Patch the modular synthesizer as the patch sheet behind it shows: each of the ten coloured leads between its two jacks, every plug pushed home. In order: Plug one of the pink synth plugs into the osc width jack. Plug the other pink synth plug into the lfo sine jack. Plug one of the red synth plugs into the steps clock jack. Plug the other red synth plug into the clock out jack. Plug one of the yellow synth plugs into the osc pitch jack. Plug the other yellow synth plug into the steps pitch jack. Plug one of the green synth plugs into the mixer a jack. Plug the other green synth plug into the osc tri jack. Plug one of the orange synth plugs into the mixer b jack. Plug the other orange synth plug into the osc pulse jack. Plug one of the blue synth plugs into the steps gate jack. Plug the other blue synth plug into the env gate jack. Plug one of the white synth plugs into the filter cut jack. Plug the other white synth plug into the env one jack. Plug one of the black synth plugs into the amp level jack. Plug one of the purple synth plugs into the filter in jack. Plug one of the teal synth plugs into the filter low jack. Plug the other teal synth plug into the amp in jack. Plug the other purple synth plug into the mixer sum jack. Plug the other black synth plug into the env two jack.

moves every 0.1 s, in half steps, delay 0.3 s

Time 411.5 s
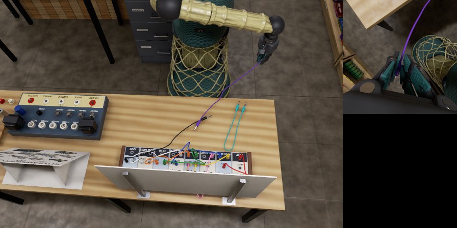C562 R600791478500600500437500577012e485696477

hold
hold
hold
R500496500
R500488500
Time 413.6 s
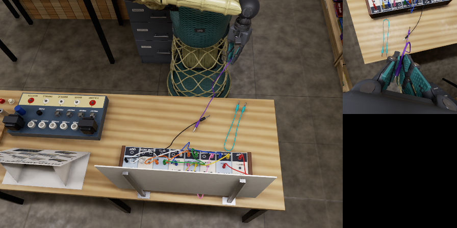C562 R548740441484595474416500554012e445682491

R449414462488490507500
R474416480492494505500
R493420490e509482515
R500426498e515484511
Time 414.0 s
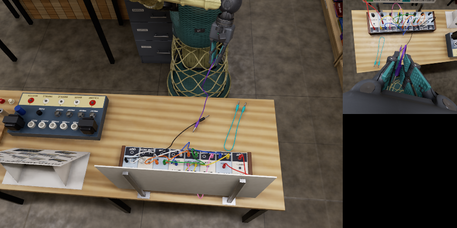C562 R528722428482591463410500544012e431681497

R502432498e517484511
R500434500
R500442502
R496454502
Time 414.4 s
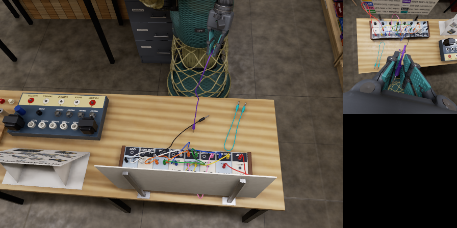C562 R527706426481590461409500542012e431677501

R486472499
R474486500
R462494503
R452498504
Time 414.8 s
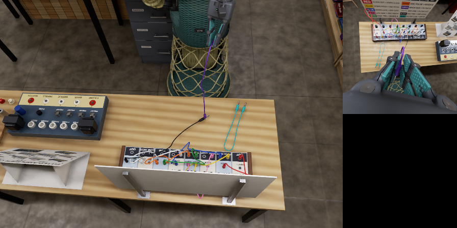C562 R526694426481590461409500542012e434674504

R440500504
R430498503
R420498506e440504532
R412498506e439498547
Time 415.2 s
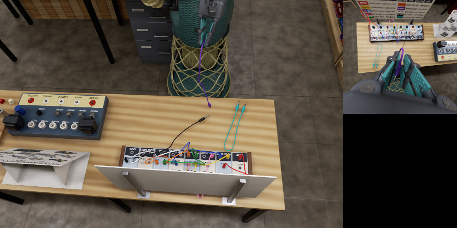C562 R517693426481590460409500542012e429674506

R402498507e433506547
R396498506e427520537
R388500504
R384500504
